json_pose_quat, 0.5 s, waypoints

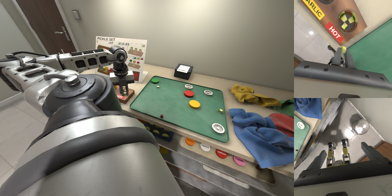R 372 -156 315, 0 0 -100, 0 -100 0, 110. L 175 522 80, 0 0 -100, 97 -23 0, 13. Base. Head 63 42. Camera 78 74 439, 34 66 -66, 89 -46 0
{"right": {"position": [0.372, -0.156, 0.315], "rotation": [0.000, 1.000, 0.000, 0.000], "gripper": 0.110}, "left": {"position": [0.175, 0.522, 0.080], "rotation": [0.000, -0.784, -0.621, -0.002], "gripper": 0.013}, "base": [0.000, 0.000, 0.000], "head": [1.091, 0.727]}

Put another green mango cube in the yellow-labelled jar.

{"right": {"position": [0.372, -0.156, 0.316]}, "left": {"position": [0.121, 0.644, 0.109], "rotation": [0.000, -0.921, -0.388, 0.000], "gripper": 0.010}, "head": [1.089, 0.727]}
